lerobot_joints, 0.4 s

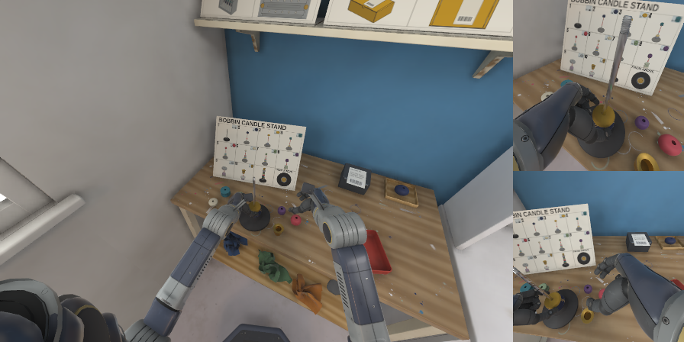R joints 10 6 -25 118 -3 -72 61, 497 -90 193, 34 54 -77, 85 -53 0, 50, tips 15 14 124, 24 79 126, 7 79 125, -10 40 66, -21 39 59. L joints 38 10 -59 94 -2 -48 67, 544 66 83, 31 -57 -77, -88 -48 0, 36, tips 15 -12 124, 15 -82 126, 6 -43 74, -10 -40 66, -21 -39 60. Torso joints 601. Base. Camera 114 8 706, 71 7 -70, 10 -100 0
{"right_j1.pos": 10.3, "right_j2.pos": 6.4, "right_j3.pos": -24.9, "right_j4.pos": 117.8, "right_j5.pos": -3.2, "right_j6.pos": -71.7, "right_j7.pos": 60.9, "right_grip.pos": 52, "right_thumb_x.pos": 15.2, "right_thumb_y.pos": 14.0, "right_thumb_z.pos": 124.0, "right_index_x.pos": 23.9, "right_index_y.pos": 79.4, "right_index_z.pos": 125.8, "right_middle_x.pos": 6.7, "right_middle_y.pos": 79.2, "right_middle_z.pos": 125.5, "right_ring_x.pos": -9.8, "right_ring_y.pos": 40.1, "right_ring_z.pos": 65.8, "right_little_x.pos": -21.0, "right_little_y.pos": 39.2, "right_little_z.pos": 59.4, "left_j1.pos": 38.1, "left_j2.pos": 10.0, "left_j3.pos": -58.6, "left_j4.pos": 94.3, "left_j5.pos": -1.6, "left_j6.pos": -47.9, "left_j7.pos": 67.2, "left_grip.pos": 37, "left_thumb_x.pos": 15.0, "left_thumb_y.pos": -11.9, "left_thumb_z.pos": 124.4, "left_index_x.pos": 14.8, "left_index_y.pos": -82.1, "left_index_z.pos": 125.6, "left_middle_x.pos": 6.3, "left_middle_y.pos": -43.1, "left_middle_z.pos": 74.0, "left_ring_x.pos": -10.0, "left_ring_y.pos": -40.4, "left_ring_z.pos": 65.9, "left_little_x.pos": -21.1, "left_little_y.pos": -39.1, "left_little_z.pos": 59.6, "t1.pos": 601.0, "forward.pos": 0.0, "left.pos": 0.0, "turn_left.pos": 0.0}

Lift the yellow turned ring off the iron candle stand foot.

{"right_j1.pos": 10.2, "right_j2.pos": 6.4, "right_j3.pos": -24.9, "right_j4.pos": 117.9, "right_j5.pos": -3.2, "right_j6.pos": -71.7, "right_j7.pos": 60.9, "right_grip.pos": 52, "right_thumb_x.pos": 15.2, "right_thumb_y.pos": 14.0, "right_thumb_z.pos": 124.0, "right_index_x.pos": 23.9, "right_index_y.pos": 79.3, "right_index_z.pos": 125.8, "right_middle_x.pos": 6.7, "right_middle_y.pos": 78.7, "right_middle_z.pos": 125.5, "right_ring_x.pos": -9.9, "right_ring_y.pos": 40.3, "right_ring_z.pos": 65.4, "right_little_x.pos": -21.4, "right_little_y.pos": 39.2, "right_little_z.pos": 58.8, "left_j1.pos": 36.7, "left_j2.pos": 10.9, "left_j3.pos": -58.6, "left_j4.pos": 93.5, "left_j5.pos": -2.3, "left_j6.pos": -47.9, "left_j7.pos": 69.1, "left_grip.pos": 34, "left_thumb_x.pos": 15.0, "left_thumb_y.pos": -14.3, "left_thumb_z.pos": 124.3, "left_index_x.pos": 15.3, "left_index_y.pos": -78.1, "left_index_z.pos": 124.6, "left_middle_x.pos": 6.3, "left_middle_y.pos": -43.5, "left_middle_z.pos": 73.2, "left_ring_x.pos": -10.0, "left_ring_y.pos": -40.4, "left_ring_z.pos": 66.6, "left_little_x.pos": -20.9, "left_little_y.pos": -39.5, "left_little_z.pos": 59.3, "t1.pos": 601.0, "forward.pos": 0.1, "left.pos": 0.0, "turn_left.pos": 0.0}
